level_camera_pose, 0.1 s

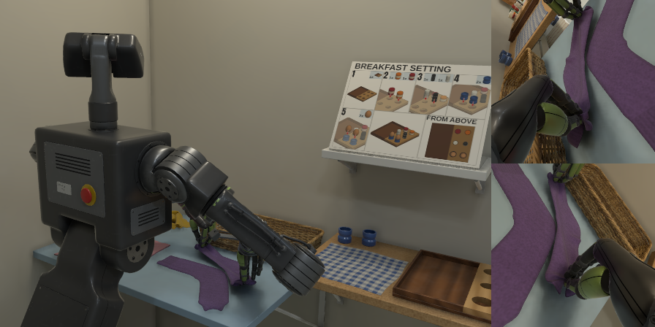R 11 658 1325, -1 100 2, 1 -2 100, 0, tips 15 39 125, 21 50 125, 7 50 125, -12 46 122, -28 49 109. L -135 659 1576, 9 99 10, -83 1 56, 0, tips 14 -38 125, 21 -49 125, 5 -49 126, -12 -47 122, -27 -49 109. Base. Camera 707, 1 23 97, 100 -2 0
R503665581499600502501498600000t500500500i500500500m500500500r500500500l500500500 L466665644509599510417501556000t500500500i500500500m500500500r500500500l500500500 B500500500

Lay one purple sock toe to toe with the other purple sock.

R500658577499600505499495600000t505537481i498480490m498490495l500501500 L463658639508600504417505556000t506463481i497521490m500512494l500499500
